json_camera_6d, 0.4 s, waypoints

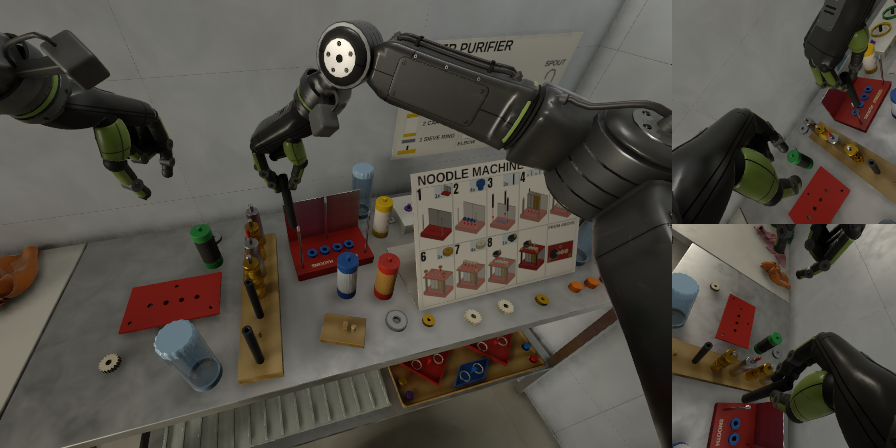R -87 -69 484, 0 64 77, -99 -9 8, 7, tips 15 35 124, 24 57 126, 6 56 125, -10 43 56, -22 41 51. L -244 -61 389, 0 72 69, -20 68 -70, 19, tips 15 -23 125, 15 -70 125, 6 -43 75, -10 -40 66, -22 -39 59. Base. Head 2 43. Camera 1402, 0 -72 -69
{"right": {"position": [-0.087, -0.069, 0.484], "rotation": [-0.115, 0.764, -0.635, -0.993, -0.085, 0.077], "gripper": 0.007, "thumb": [0.015, 0.035, 0.124], "index": [0.024, 0.057, 0.126], "middle": [0.006, 0.056, 0.125], "ring": [-0.010, 0.043, 0.056], "little": [-0.022, 0.041, 0.051]}, "left": {"position": [-0.244, -0.061, 0.389], "rotation": [0.979, 0.140, -0.147, -0.203, 0.680, -0.704], "gripper": 0.019, "thumb": [0.015, -0.023, 0.125], "index": [0.015, -0.070, 0.125], "middle": [0.006, -0.043, 0.075], "ring": [-0.010, -0.040, 0.066], "little": [-0.022, -0.039, 0.059]}, "base": [0.000, 0.000, 0.000], "head": [0.031, 0.759]}

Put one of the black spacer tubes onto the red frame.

{"right": {"position": [-0.074, -0.080, 0.515], "rotation": [-0.115, 0.767, -0.632, -0.993, -0.084, 0.079], "gripper": 0.000, "thumb": [0.017, 0.045, 0.121], "index": [0.022, 0.048, 0.122], "middle": [0.006, 0.053, 0.123], "ring": [-0.010, 0.043, 0.056], "little": [-0.021, 0.041, 0.052]}, "left": {"position": [-0.244, -0.062, 0.390], "rotation": [0.979, 0.141, -0.146, -0.203, 0.680, -0.704], "gripper": 0.019, "thumb": [0.015, -0.023, 0.125], "index": [0.015, -0.070, 0.125], "middle": [0.006, -0.043, 0.075], "ring": [-0.010, -0.040, 0.066], "little": [-0.021, -0.039, 0.059]}, "base": [0.000, 0.000, 0.000], "head": [0.030, 0.759]}
